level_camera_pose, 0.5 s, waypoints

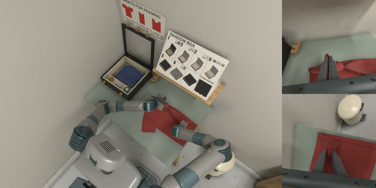R 209 1536 560, 32 85 42, -50 53 -68, 24. L 60 1445 765, 46 69 56, 77 0 -63, 4. Base. Camera 1565, -8 87 49, 100 9 0
R552884390532585542450553432024 L515861441546569556577500437004 B500500500

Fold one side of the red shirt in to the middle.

R552885389532585542450553432012 L515861441546569556577500437001
